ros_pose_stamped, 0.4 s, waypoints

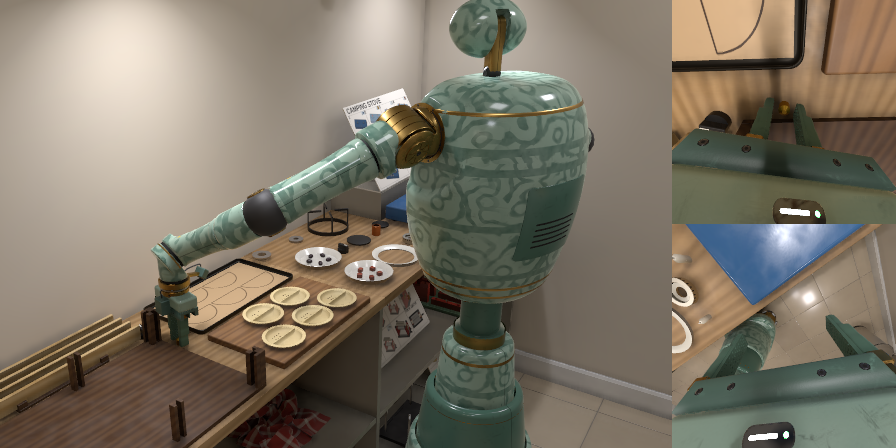R 409 -395 981, 0 0 -100, 1 -100 0, 110. L 345 627 877, 0 0 -100, -99 -11 0, 29. Base. Camera -988 1153 1706, 75 -55 -37, -59 -81 0
right_pose: {position: {x: 0.4086, y: -0.3949, z: 0.9808}, orientation: {x: -1.000, y: -0.004, z: 0.001, w: 0.000}}
right_gripper: {position: 0.1100}
left_pose: {position: {x: 0.3450, y: 0.6268, z: 0.8769}, orientation: {x: -0.745, y: 0.667, z: -0.001, w: 0.002}}
left_gripper: {position: 0.0288}
base: {forward: 0.0000, left: 0.0000, turn_left: 0.000}

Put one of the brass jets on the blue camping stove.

right_pose: {position: {x: 0.4086, y: -0.3951, z: 0.9807}, orientation: {x: -1.000, y: -0.004, z: 0.001, w: 0.000}}
left_pose: {position: {x: 0.3452, y: 0.6266, z: 0.8734}, orientation: {x: -0.745, y: 0.667, z: -0.005, w: 0.002}}
base: {forward: -0.0001, left: -0.0001, turn_left: 0.000}
